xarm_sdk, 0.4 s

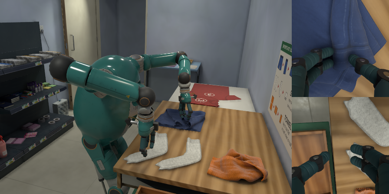R 332 -439 977, 0 18 -98, 1 98 18, 34, tips 0 -26 145, 12 25 146, -12 25 146. L 422 95 903, 15 -17 -97, 62 -75 22, 24, tips 0 22 145, 12 -20 147, -12 -19 147. Base. Camera 547 -1221 1476, -26 91 -33, 96 29 3
right.set_servo_cartesian([331.6, -439.1, 977.2, 169.7, 0.0, 179.7])
right.set_gripper_position(227)
right.move_thumb(0.0, -26.0, 145.2)
right.move_index(11.5, 24.8, 146.1)
right.move_middle(-11.5, 24.8, 146.2)
left.set_servo_cartesian([421.8, 94.5, 903.5, 167.0, -0.3, 39.9])
left.set_gripper_position(165)
left.move_thumb(0.0, 22.1, 145.5)
left.move_index(11.5, -19.6, 147.0)
left.move_middle(-11.5, -19.4, 147.1)
base.move(0.0, 0.0, 0.0)

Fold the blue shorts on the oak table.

right.set_servo_cartesian([331.6, -439.2, 977.2, 169.7, 0.0, 179.7])
right.set_gripper_position(226)
right.move_thumb(0.0, -26.0, 145.3)
right.move_index(11.5, 24.6, 146.1)
right.move_middle(-11.5, 24.6, 146.2)
left.set_servo_cartesian([425.5, 90.5, 902.9, 162.9, 0.0, 40.0])
left.set_gripper_position(56)
left.move_thumb(0.0, 14.2, 145.5)
left.move_index(11.5, -10.3, 146.1)
left.move_middle(-11.5, -10.0, 146.2)
